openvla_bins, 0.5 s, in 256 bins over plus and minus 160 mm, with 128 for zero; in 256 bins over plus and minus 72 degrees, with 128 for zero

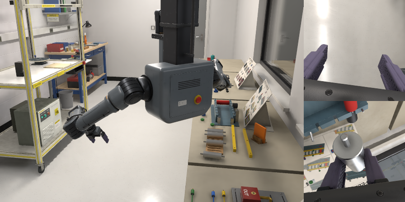R 573 -128 2306, 70 64 32, 16 -57 81, 35. L -337 258 1919, 32 67 67, 92 -5 -39, 94. Base. Camera 1657, 0 -95 -31

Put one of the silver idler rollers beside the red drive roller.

128 157 138 128 128 128 1 128 128 128 128 128 128 255 128 128 128
